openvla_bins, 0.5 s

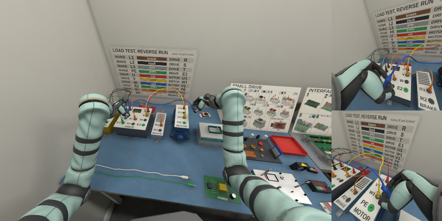R 138 -5 575, -60 61 52, 5 -62 78, 2, tips 16 28 89, 16 46 91, 6 38 53. L -179 12 526, 45 43 78, 57 53 -62, 3, tips 14 -27 90, 16 -46 91, 5 -38 53. Base. Head -7 36. Camera 602, 1 -75 -66

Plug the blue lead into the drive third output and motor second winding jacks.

144 104 157 112 67 202 0 128 127 129 128 128 128 128 128 128 163 97 190 136 139 49 0 128 127 128 128 128 127 128 128 128 128 128 128 128 128
